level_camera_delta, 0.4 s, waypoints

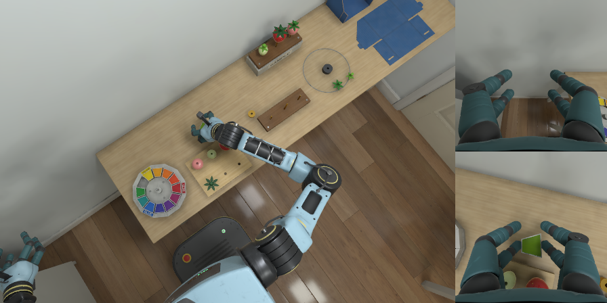R -85 1116 315, -48 79 38, 62 0 79, 29, tips 19 -23 131, 19 22 131, -19 24 131, -19 -23 131. L -562 890 -94, -47 58 67, 82 0 58, 58, tips 19 37 131, 19 -37 131, -19 -37 131, -19 37 131. Base. Camera 1213, 1 98 19, 100 -1 0

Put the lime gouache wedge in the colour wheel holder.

R431500436499439501501t500500500i500500500m500495499r500504499 L500500500500500500501t500500500i500500500m500499499r500501499 B500500500
